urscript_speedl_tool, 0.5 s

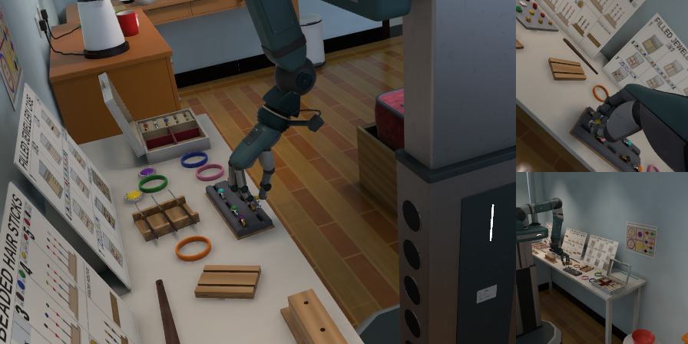R -78 546 925, 0 100 0, -93 0 -38, 7, tips 15 36 124, 23 58 126, 6 58 125. Base. Camera 615, -7 47 88, 99 14 0

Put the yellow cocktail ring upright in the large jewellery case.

speedl(in_tool([0.000, 0.000, -0.022, 0.00, 0.00, 0.00]), a=5)
rq_move(245)
set_thumb([0.000, 0.000, 0.000])
set_index([0.000, 0.000, 0.000])
set_middle([0.000, 0.000, 0.000])
set_base([0.000, 0.000, 0.000])
